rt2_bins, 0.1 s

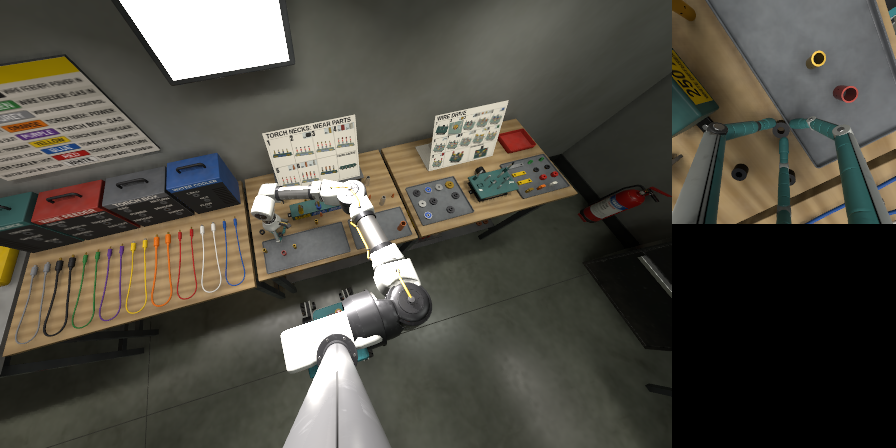R 517 132 16, 0 0 -100, -44 90 0, 25, tips 0 -21 200, 15 8 200, -17 9 200. Base. Camera 47 -21 1083, 38 -12 -92, -30 -95 0

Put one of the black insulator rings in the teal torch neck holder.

0 128 128 128 128 128 128 243 128 131 127 125 127 126 133 126 126 128 128 128
